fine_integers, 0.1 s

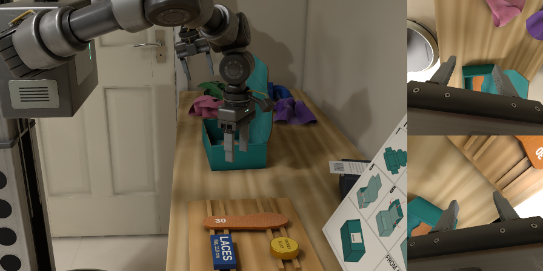R 533 -244 120, 1 0 -100, -52 -85 0, 66. L 459 265 201, 24 2 -97, 97 -11 24, 70. Base. Camera 423 -1281 538, 3 94 -34, 100 -3 -1
53346,-24408,12032,-30194,8540,-74,6628,45881,26543,20143,22157,19886,2871,7007,0,0,0

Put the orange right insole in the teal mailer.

53024,-29870,12115,-30925,5477,62,7128,45897,26492,20196,22160,19888,2885,7007,1,0,-1
